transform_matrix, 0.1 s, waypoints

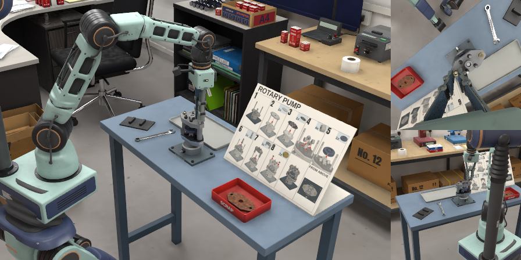R 460 -252 181, 0 1 -100, 57 82 1, 12. Base. Camera -782 -1147 981, 70 52 -49, 60 -80 2
matrix: -0.823 0.568 0.004 0.460 0.568 0.823 0.010 -0.252 0.003 0.010 -1.000 0.181; gripper: 0.012
base: 0.000 0.000 0.000

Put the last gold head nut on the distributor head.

matrix: -0.817 0.577 0.006 0.460 0.577 0.817 0.003 -0.252 -0.003 0.006 -1.000 0.173; gripper: 0.007
base: 0.000 0.001 0.000
